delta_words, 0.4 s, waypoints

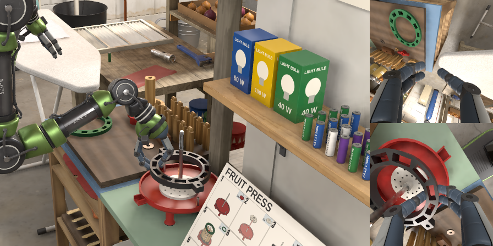R -60 843 1384, 8 100 -1, -99 8 10, 18, tips 0 -16 144, 12 18 146, -12 20 145. L -459 739 1978, 52 85 -3, -46 31 83, 24, tips 0 21 146, 12 -20 147, -12 -20 147. Base. Camera 1773, 1 46 89, 100 -3 0

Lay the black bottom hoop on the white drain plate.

R down 15 away 1 tipright 1 close 15t500529484i500473488m500481493 L right 0 open 1t500500500i500500500m500500500 B500500500
